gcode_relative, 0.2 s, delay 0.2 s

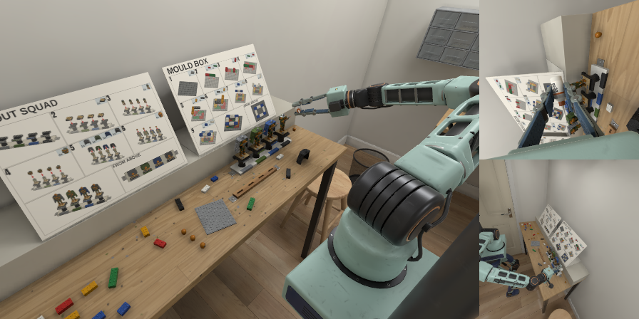R 532 -395 168, 85 35 -40, -36 -17 -92, 25. Base. Camera -35 394 635, 60 -51 -61, -64 -77 1

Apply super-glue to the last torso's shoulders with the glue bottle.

G91 G1 X-8.1 Y-4.8 Z-16.4 A13.3 B6.4 C-6.3 S22.1
